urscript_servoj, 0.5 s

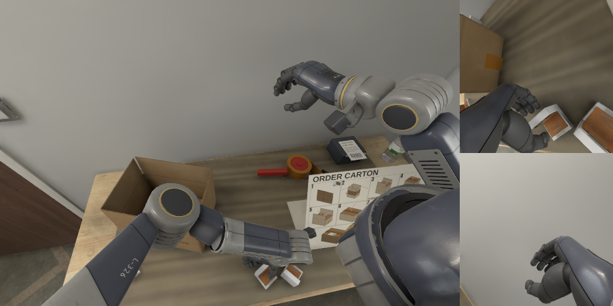R joints 96 68 -60 129 76 -56 11, 442 -289 517, 55 15 -82, 79 21 57, 25, tips 15 26 124, 21 67 126, 4 66 125, -13 67 121, -27 69 109. L joints -46 65 -110 55 72 -79 122, 197 -176 67, -42 12 -90, -88 -28 37, 44, tips 15 -18 124, 21 -76 125, 4 -76 125, -12 -77 122, -28 -79 110. Torso joints 746. Base. Head -20 50. Camera 105 -30 803, 60 -22 -77, -34 -94 0
servoj([1.6752, 1.1822, -1.0473, 2.2478, 1.3284, -0.9764, 0.1969]) # right
rq_move(188) # right
set_thumb([0.015, 0.026, 0.124]) # right
set_index([0.021, 0.067, 0.126]) # right
set_middle([0.004, 0.066, 0.125]) # right
set_ring([-0.013, 0.067, 0.121]) # right
set_little([-0.027, 0.069, 0.109]) # right
servoj([-0.8040, 1.1271, -1.9125, 0.9683, 1.2587, -1.3780, 2.1295]) # left
rq_move(139) # left
set_thumb([0.015, -0.018, 0.124]) # left
set_index([0.021, -0.076, 0.125]) # left
set_middle([0.004, -0.076, 0.125]) # left
set_ring([-0.012, -0.077, 0.122]) # left
set_little([-0.028, -0.079, 0.110]) # left
set_torso([0.746])
set_base([0.000, 0.000, 0.0000])
set_head([-0.3498, 0.8724])

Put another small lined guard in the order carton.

servoj([-0.8273, 1.1062, -1.9360, 0.9189, 1.2685, -1.3366, 2.1205]) # left
rq_move(167) # left
set_thumb([0.015, -0.026, 0.124]) # left
set_index([0.021, -0.069, 0.125]) # left
set_middle([0.004, -0.068, 0.125]) # left
set_ring([-0.012, -0.069, 0.122]) # left
set_little([-0.028, -0.072, 0.110]) # left
set_base([0.000, 0.000, 0.0003])
set_head([-0.3518, 0.8722])
